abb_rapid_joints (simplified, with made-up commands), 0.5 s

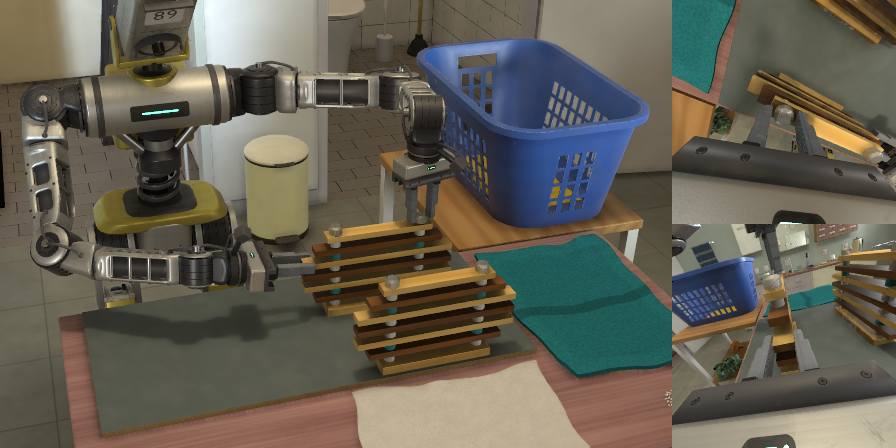R joints 48 6 -65 76 -65 33 -70, 443 211 130, 1 99 -11, 100 -1 0, 27. L joints 94 70 -79 85 -90 104 29, 446 439 205, 0 -1 -100, 23 -97 1, 33. Torso joints 439. Base. Camera 1993 -218 1112, -83 26 -49, 30 95 1
T_ROB_R: MoveAbsJ [48.4,5.7,-64.6,75.9,-64.9,33.3,-70.3], v10, fine, tool0;
T_ROB_R: g_MoveTo 27.2;
T_ROB_L: MoveAbsJ [93.6,69.6,-79.4,84.8,-89.7,103.9,28.6], v10, fine, tool0;
T_ROB_L: g_MoveTo 32.8;
Set_torso [438.6];
Set_base [0.0,0.0,0.0];

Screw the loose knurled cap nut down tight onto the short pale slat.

T_ROB_R: MoveAbsJ [48.5,5.7,-64.6,75.9,-64.8,33.4,-70.2], v10, fine, tool0;
T_ROB_R: g_MoveTo 23.2;
T_ROB_L: MoveAbsJ [95.5,69.4,-81.8,84.6,-89.3,103.7,91.4], v20, fine, tool0;
Set_torso [437.8];
